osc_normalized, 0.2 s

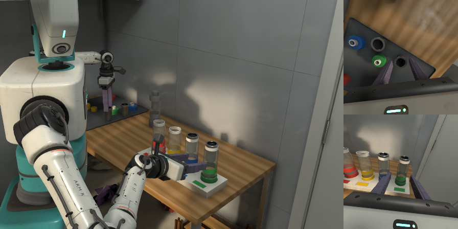R 488 -64 979, 79 53 -31, 56 -83 0, 68. L 229 618 927, 0 0 -100, -31 -95 0, 59. Camera 187 -981 1547, 21 90 -38, 98 -22 4

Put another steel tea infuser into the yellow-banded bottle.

[0.000, 0.000, 0.000, 0.000, 0.000, 0.000, -0.06, -0.001, 0.003, 0.000, 0.000, 0.000, 0.000, 0.50]
